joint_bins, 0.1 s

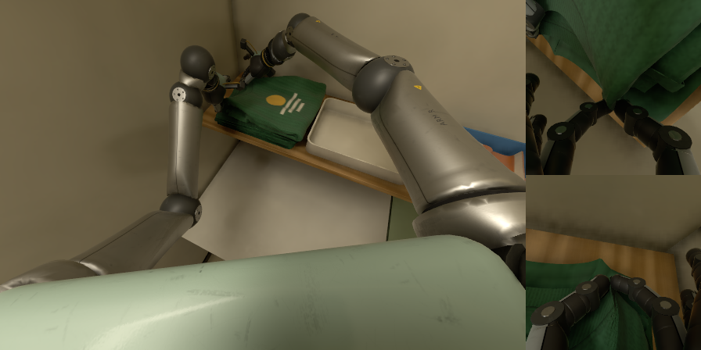R joints 87 11 -87 37 -43 13 139, 854 -13 1224, 50 55 -66, 86 -41 31, 0, tips 0 -13 145, 23 77 145, 0 4 146, -23 78 145. L joints 37 -8 -10 95 -22 -100 24, 705 79 1228, 56 -6 -83, -82 13 -56, 0, tips 0 10 145, 23 -78 145, 0 -7 148, -23 -78 145. Torso joints 942. Base. Head -6 59. Camera 125 -8 1653, 51 -6 -86, -11 -99 0

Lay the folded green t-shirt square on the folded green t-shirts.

128 128 128 127 128 128 128 0 128 128 128 128 128 128 128 128 128 128 128 128 128 128 128 128 128 128 128 0 128 128 128 128 128 128 128 128 128 128 128 128 128 128 128 128 128 128
